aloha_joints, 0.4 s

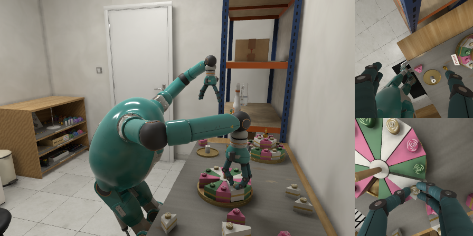R joints 106 87 -72 94 101 -94 66, 522 -371 98, -1 -2 -100, 83 -55 1, 11, tips 0 -15 145, 12 13 146, -12 14 146. L joints 148 94 -84 106 -57 113 12, 395 316 294, 0 1 -100, 80 -60 0, 126, tips 0 75 145, 12 -74 147, -12 -74 147. Torso joints 397. Base. Camera 446 -1154 541, -17 95 -25, 98 17 -1
[2.577, 1.644, -1.471, 1.852, -1.003, 1.977, 0.210, 1.00, 0.000, 0.075, 0.145, 0.012, -0.074, 0.147, -0.012, -0.074, 0.147, 1.855, 1.511, -1.259, 1.634, 1.756, -1.637, 1.150, 0.09, 0.000, -0.015, 0.145, 0.012, 0.013, 0.146, -0.012, 0.014, 0.146, 0.397, 0.000, 0.000, 0.000]

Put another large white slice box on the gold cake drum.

[2.578, 1.644, -1.471, 1.852, -1.003, 1.977, 0.210, 1.00, 0.000, 0.075, 0.145, 0.012, -0.074, 0.147, -0.012, -0.074, 0.147, 1.839, 1.510, -1.261, 1.650, 1.750, -1.617, 1.163, 0.00, 0.000, -0.008, 0.143, 0.012, 0.009, 0.144, -0.012, 0.007, 0.144, 0.397, 0.000, 0.000, 0.000]
